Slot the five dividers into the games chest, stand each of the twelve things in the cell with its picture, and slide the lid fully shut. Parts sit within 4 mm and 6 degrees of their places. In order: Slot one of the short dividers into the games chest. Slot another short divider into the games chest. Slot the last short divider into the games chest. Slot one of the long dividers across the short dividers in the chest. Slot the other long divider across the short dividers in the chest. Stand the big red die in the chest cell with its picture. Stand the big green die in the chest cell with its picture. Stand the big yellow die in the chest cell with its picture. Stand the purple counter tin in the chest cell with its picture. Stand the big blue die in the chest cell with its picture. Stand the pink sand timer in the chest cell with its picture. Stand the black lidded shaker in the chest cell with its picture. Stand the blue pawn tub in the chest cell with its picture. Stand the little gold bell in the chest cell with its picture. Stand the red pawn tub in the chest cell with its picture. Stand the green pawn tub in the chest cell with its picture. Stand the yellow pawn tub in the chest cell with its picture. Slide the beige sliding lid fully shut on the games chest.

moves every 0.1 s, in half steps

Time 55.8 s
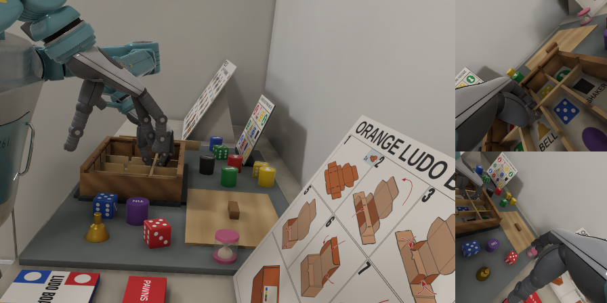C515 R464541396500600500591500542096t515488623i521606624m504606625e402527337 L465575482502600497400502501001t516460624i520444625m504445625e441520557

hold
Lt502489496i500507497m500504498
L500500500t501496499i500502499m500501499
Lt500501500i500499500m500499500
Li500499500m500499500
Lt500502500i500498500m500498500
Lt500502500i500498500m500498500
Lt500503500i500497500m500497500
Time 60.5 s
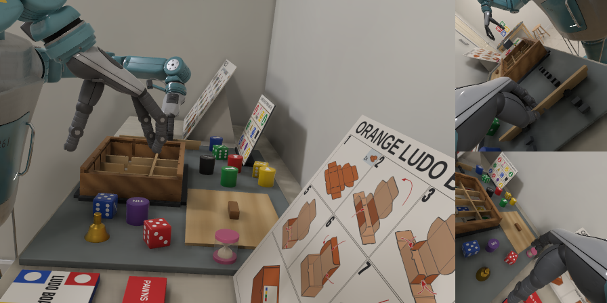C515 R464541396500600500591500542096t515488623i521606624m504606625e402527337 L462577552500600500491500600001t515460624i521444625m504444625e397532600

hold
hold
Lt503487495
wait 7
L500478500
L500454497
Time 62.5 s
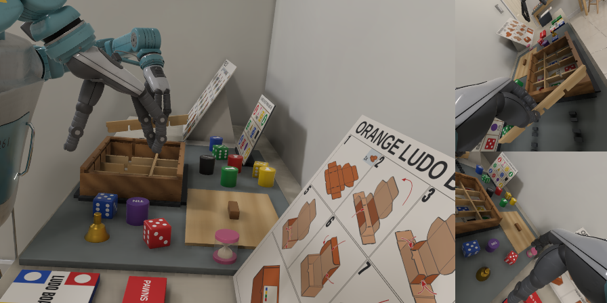C515 R464541396500600500591500542096t515488623i521606624m504606625e402527337 L457556522501600503434498575001t516460624i521444625m504444625e400523599

L482496391498432499500
L482496391498432499500
L483496392500432497500
L483498392500434497500e609426367
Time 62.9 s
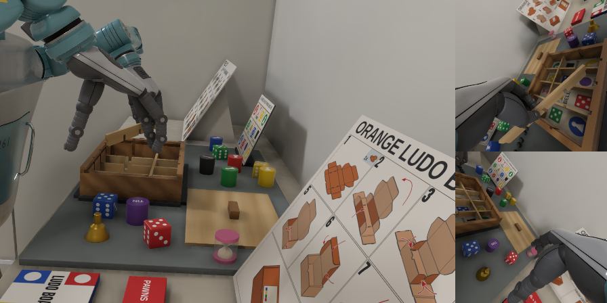C515 R464541396500600500591500541096t515488623i521606624m504606625e402527337 L453556499501600505407499537001t516460624i521444625m504444625e421513583

L482500397500436497500
L483504405500440500500
L487512426500454500500
L491518450500470500500
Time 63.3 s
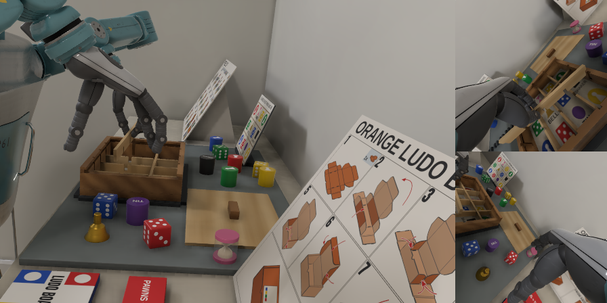C515 R464541396500600500591500541096t515488623i521606624m504606625e402527337 L450557482500600506400500500001t516460624i521444625m504444625e437502553

L496518476500484500500
L499516492
hold
hold
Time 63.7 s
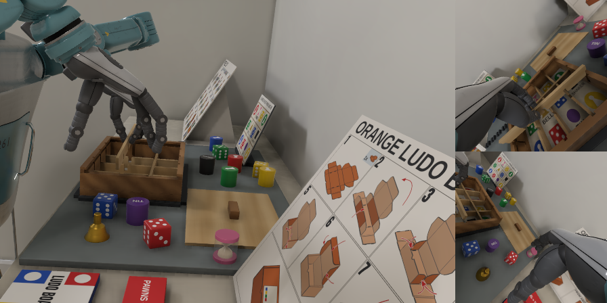C515 R464541396500600500591500542096t515488623i521606624m504606625e402527337 L450560480500600506400500495001t516460624i521444625m504444625e439502547

hold
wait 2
L500512500498500499500
L499522502497500498500
L497526500495498496500
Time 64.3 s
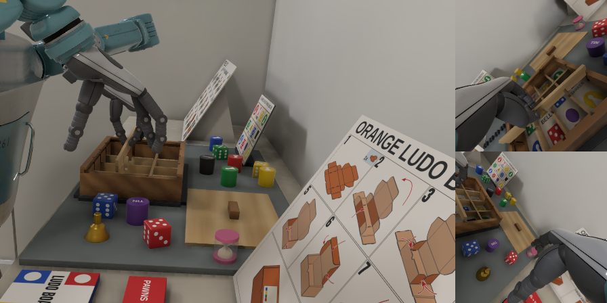C515 R464541396500600500591500542096t515488623i521606624m504606625e402527337 L450562480500600505400501495001t516460624i521444625m504444625e439504547

L497522500
L500514500
L500506500
L500504500
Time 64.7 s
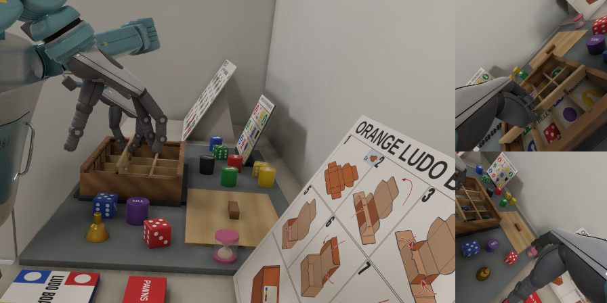C515 R464541396500600500591500542096t515488623i521606624m504606625e402527337 L450565480501600503400502494001t516460624i521444625m504444625e440505547

L497504500
L497504500
hold
L500502500
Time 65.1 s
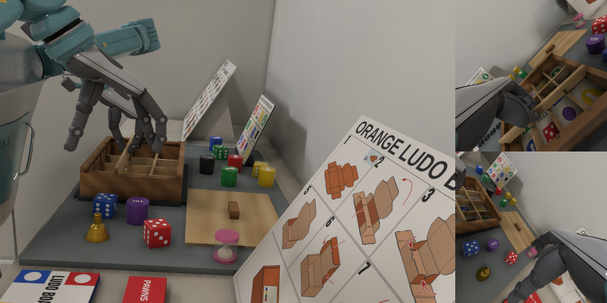C515 R464541396500600500591500542096t515488623i521606624m504606625e402527337 L449566480502600503400502494001t516460624i521444625m504444625e440506547

hold
L503502500
L504504501
hold
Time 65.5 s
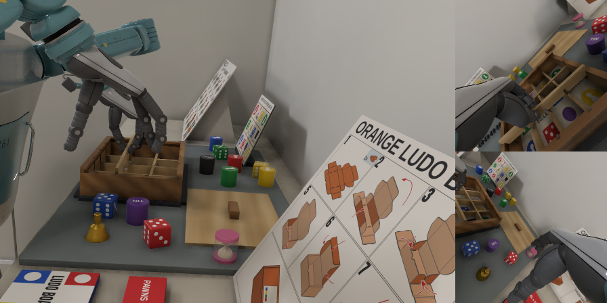C515 R464541396500600500591500542096t515488623i521606624m504606625e402527337 L450566480501600503400502495001t516460624i521444625m504444625e440506547

hold
hold
L498502499
hold
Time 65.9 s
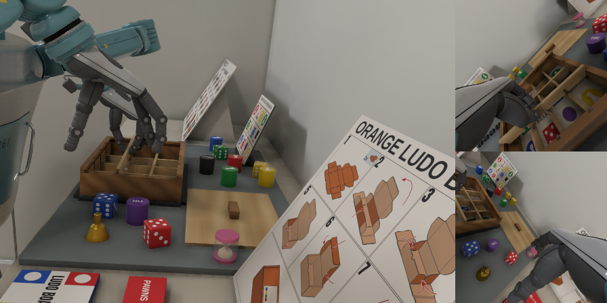C515 R464541396500600500591500542096t515488623i521606624m504606625e402527337 L450567480501600503400501494001t516460624i521444625m504444625e440506547

L497504500
L497504500
L500506500
hold
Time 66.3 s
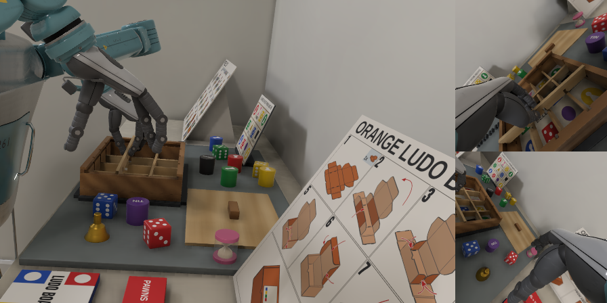C515 R464541396500600500591500542096t515488623i521606624m504606625e402527337 L450567480501600503400502494001t516460624i521444625m504444625e441507547

hold
hold
hold
hold
L500502500499500494500
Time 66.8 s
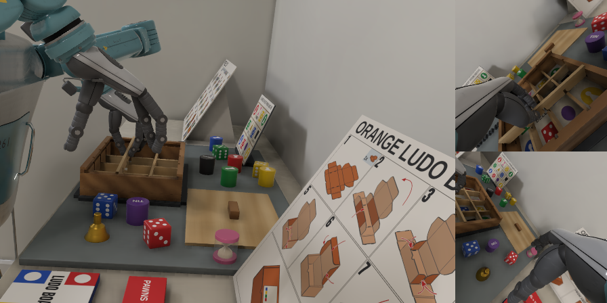C515 R464541396500600500591500542096t515488623i521606624m504606625e402527337 L450568480502600503400502494001t516460624i521444625m504444625e441507547

L497504500499500492500
L500504500
L500504500500500497500
L500504500
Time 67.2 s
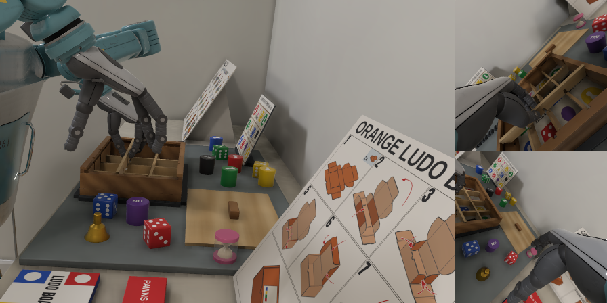C515 R464541396500600500591500542096t515488623i521606624m504606625e402527337 L450569480506600503400506495001t516460624i521444625m504444625e441507546

L497504500
L500506500
L500508500e500498497
L500514500497500500500
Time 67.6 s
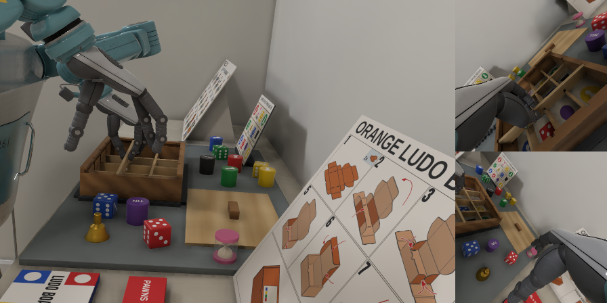C515 R464541396500600500591500542096t515488623i521606624m504606625e402527337 L449570480506600503400506495001t516460624i521444625m504444625e441507546

L500520500494500498500
L500524503493500499500
L499522502494500501500
L500516500
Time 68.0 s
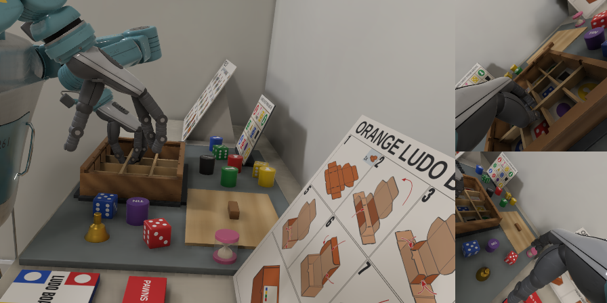C515 R464541396500600500591500542096t515488623i521606624m504606625e402527337 L449574480506600498400506494001t516460624i521444625m504444625e442510547

L500510500
L500506500
hold
hold
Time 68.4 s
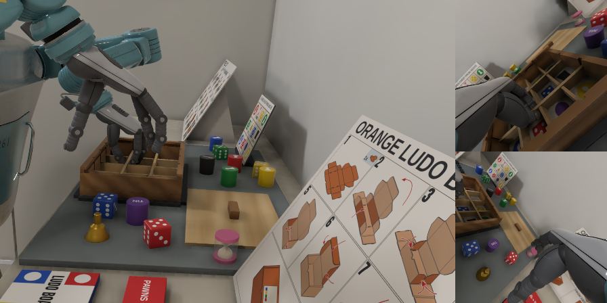C515 R464541396500600500591500542096t515488623i521606624m504606625e402527337 L449575480506600498400506494001t516460624i521444625m504444625e442511547

hold
hold
R518522509500496500500t500505501i500495501m500494500 L500500500t501493498i500505498m500502499
R536546519500492500500t500511501i500489501m500489500 L500498500t499500500i500501500m500501500
R549564526500490500500t500511501i500488501m500488500 Lt500501500i500499500m500499500
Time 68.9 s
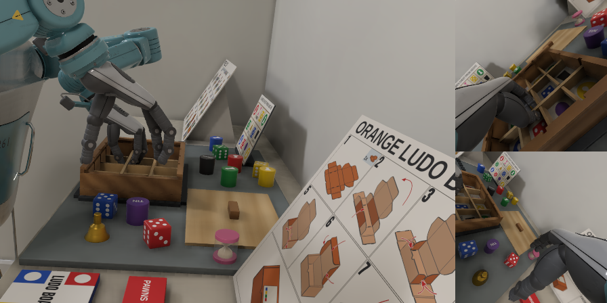C515 R469547399500600500589500545087t515496624i521597626m504599625e404528337 L449575480506600498400506494003t516461624i521443625m504443625e442511547

R549568529500490500500t500512500i500488500m500488500 Lt500501500i500498500m500498500
R547570527500492500500t500512500i500489500m500488500 Lt500502500i500498500m500497500
R544566525500492500500t500504500i500499500m500499500 Lt500502500i500498500m500497500
R532554518501494498500t500515500i500491500m500495500 Li500498500m500498500
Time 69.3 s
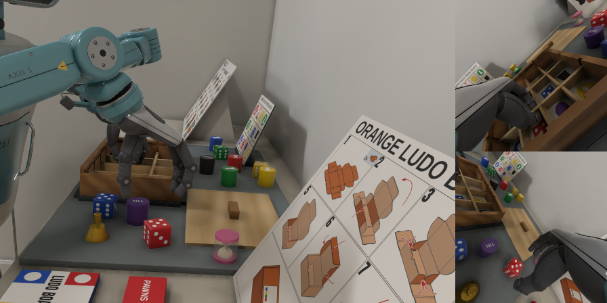C515 R478561404499600500586501550067t515506624i521588626m504589625e411533340 L449575480506600498400506494008t515463624i521441625m504440625e442511547

R520542511501496498500t500504500i500497500m500496500 L500496500t500503500
R509528505t500509500i500495500m500496500 L500480500
R503518502t501520497i500487499m500490499 L501460506t500503500
R500510500t500497500i500501500m500499500 L501452531500504500500
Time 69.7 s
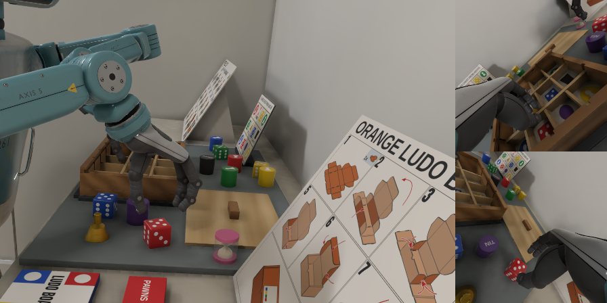C515 R480566405500600500586500551041t516523624i521577625m504581625e412535340 L450570481506600498400506495012t515466624i521440625m504440625e441509548

Ri500503500 L502452558499508502500e460474586
L515452578499510502500
R499498502m500501500 L528450584500512503500
L529452592500512503500
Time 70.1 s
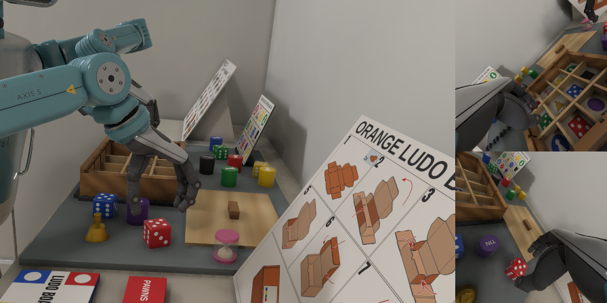C515 R480567405500600501586500551058t515511625i521583626m504583625e412535340 L453560497504600498400504502012t515467624i521440625m504440625e431506569

L523454600502512501500
L510458610503512502500
L500462612503512502500
L489470614502512501500
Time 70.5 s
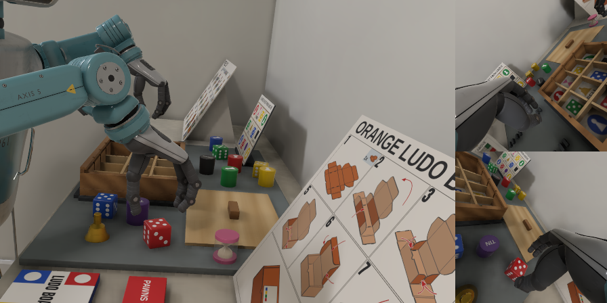C515 R480566405500600501586500551058t515510625i521583626m504583625e412535340 L455551520503600498401503511012t515467624i521440625m504440625e410511591

L479476611502512501500
L478478605502512504500
L483476602502512504500
L491472598503512502500
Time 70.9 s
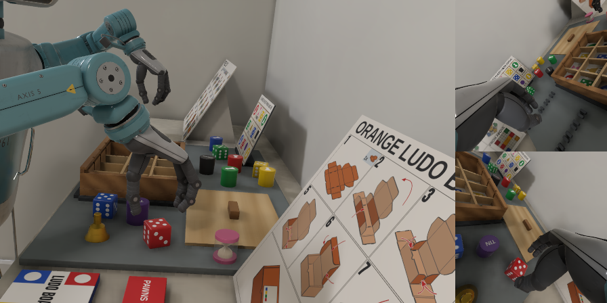C515 R480566405500600501586500551058t515510625i521583626m504583625e412535340 L451546541501600498402501520012t515467624i521440625m504440625e387520603

L498470596502512501500
L500474577502510501500
L501482554502508501500
L502492527
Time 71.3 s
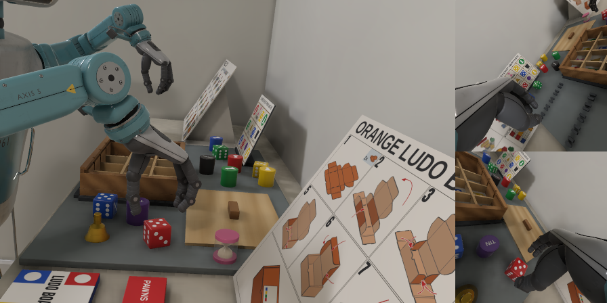C515 R480566405500600500586500551058t515510625i521583626m504583625e412535340 L451541556500600499403501526012t515467624i521440625m504440625e377524604

L501498508
hold
hold
R502516501t500506500i500495500m500494500
R503532500t500512500i500489500m500489500
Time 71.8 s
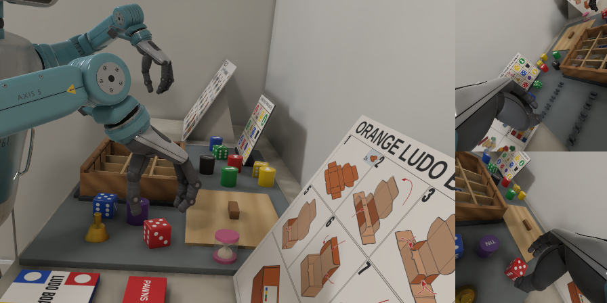C515 R480567405500600500586500551056t515511625i521582626m504582625e412535340 L451541556500600499404501526012t515467624i521440625m504440625e376524605

R501538498t500512500i500488500m500488500
R500532500t500511500i500489500m500489500
R500520500t500502499i500497499m500499499
R500508500t500507498i500495498m500498499
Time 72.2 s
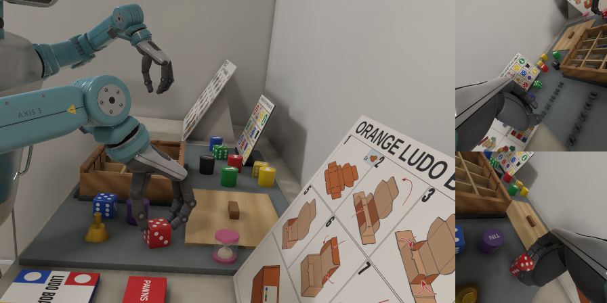C515 R481574405500600501586500551033t515522625i521570626m504570625e411536340 L451541556500600499404501526012t515467624i521440625m504440625e376524604

Rt501515496i500491497m500497498
Rt501518496i500489498m500494499
hold
Ri499489498m500494499
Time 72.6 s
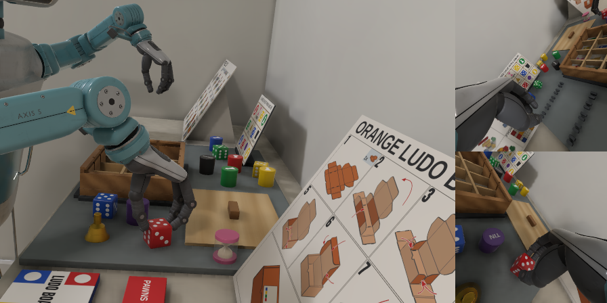C515 R480574405500600500586500551031t515524624i522570625m504570625e411536340 L451541556500600499404501526012t515467624i521440625m504440625e376524604

Rt502516496
hold
hold
R500496500
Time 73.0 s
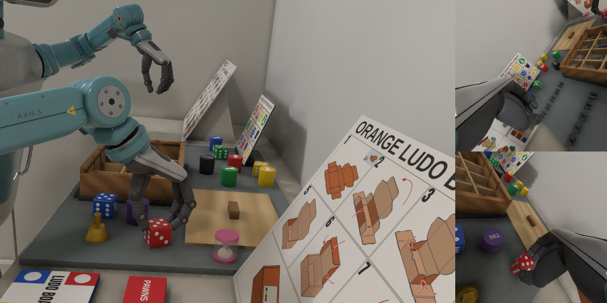C515 R480574405500600500586500551031t515524624i521569625m504570625e411536340 L451541556500600499404501526012t515467624i521440625m504440625e376524605

R498476503500498500500
R496454512500494500500
R483442538500484500500
R469442565500474500500
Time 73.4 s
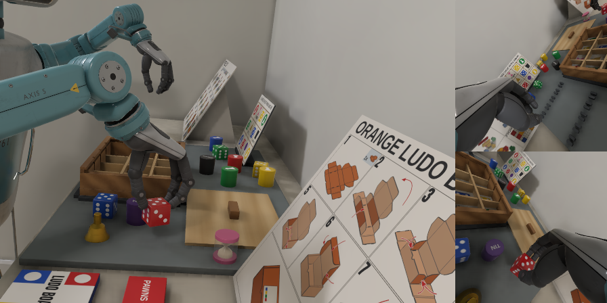C515 R478565410500600500582500558031t515524624i521570625m504570625e413535341 L451541556500600499404501526012t515467624i521440625m504440625e376524604

R458456584500466500500e550494527
R454472594499462502500e556494532
R451486597499460502500
R450492598502458501500
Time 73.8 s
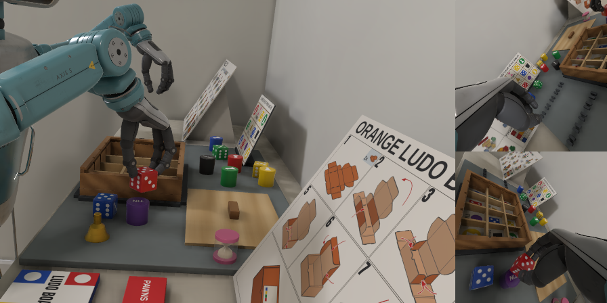C515 R468559430500600499563501578031t515524624i521570625m504570625e424535347 L451541556500600499404500526012t515467624i521440625m504440625e376524605

R451494597502458501500
R451496597500460500500
R453498598500460500500
R453498598502460501500
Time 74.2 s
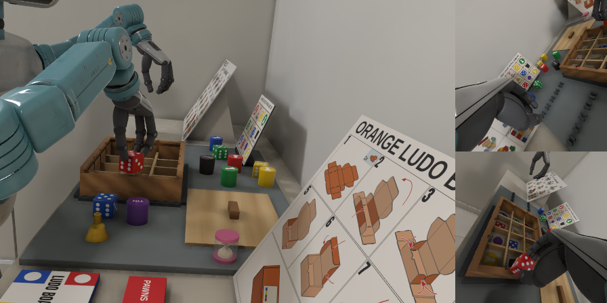C515 R458558450500600499537501593031t515524624i521570625m504570625e438536359 L451541556500600499403500526012t515467624i521440625m504440625e377524605

R453498595502460501500e557498576
R454500594500462500500e553496581
R453500591501462498500e547498583
R456502588503464500500
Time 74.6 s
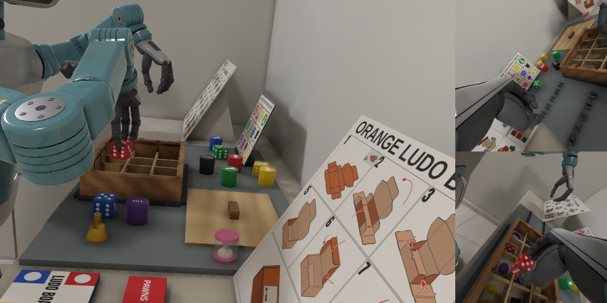C515 R449558469500600499510501599031t515524624i521570625m504570625e449536376 L451541556500600499403500526012t515467624i521440625m504440625e377524604

R458504582502466501500
R463510575502470501500
R476526550500480500500
R490542523500490500500
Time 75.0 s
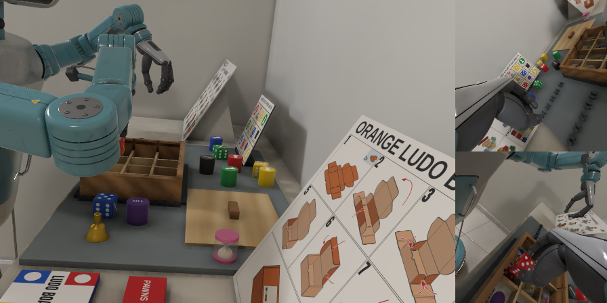C515 R442562482500600499492501600031t515524624i521570625m504570625e455538392 L451541556500600499404500526012t515467624i521440625m504440625e377524605

R496546505m500494497
R499542502
R500530500
R501520498
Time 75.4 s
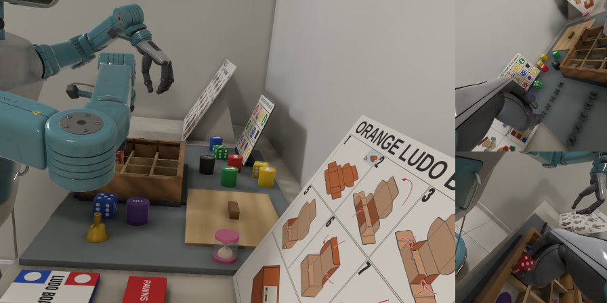C515 R442570483500600499491500600031t515524624i521569625m504570624e454543391 L451541556500600499404501526012t515467624i521440625m504440625e376524605

hold
hold
R500500500
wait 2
R500502500t501508499i500494499m500497500 L526510493502490501500t500506500i500494500m500494500
